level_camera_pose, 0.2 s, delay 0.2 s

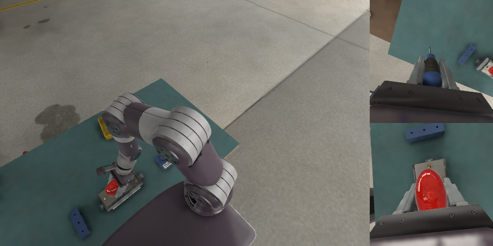R -296 792 218, -43 82 -39, -66 1 75, 55. L -582 606 -76, -2 100 5, 52 -3 85, 30. Base. Camera 862, 0 82 58, 100 0 0
R426698304457582461434501575055 L354652231498600505552497585030 B500500500

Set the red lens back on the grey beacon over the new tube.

R426698304457582461434501575045 L354652231498600505552497585021
